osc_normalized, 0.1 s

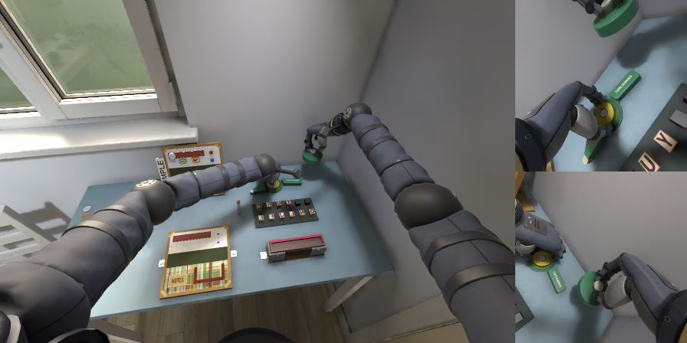R 749 -98 141, 0 0 -100, 73 68 0, 13, tips 15 29 124, 24 57 125, 6 56 125, -11 43 56, -22 42 51. L 675 35 22, 1 0 -100, -99 12 -1, 43, tips 15 -19 125, 24 -77 125, 6 -77 126, -10 -42 56, -22 -42 51. Camera 129 12 668, 67 10 -73, 15 -99 0

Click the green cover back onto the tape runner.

[0.000, 0.000, 0.000, 0.000, 0.000, 0.000, 1.00, 0.000, 0.000, 0.000, 0.000, 0.000, 0.000, 0.000, 0.000, 0.000, 0.000, 0.000, 0.000, 0.000, 0.000, 0.000, 0.000, 0.000, 0.000, 0.000, 0.000, 0.000, 0.00, -0.001, 0.011, 0.001, -0.001, -0.009, 0.001, 0.000, -0.010, 0.002, 0.000, 0.000, 0.000, 0.000, 0.000, 0.000]
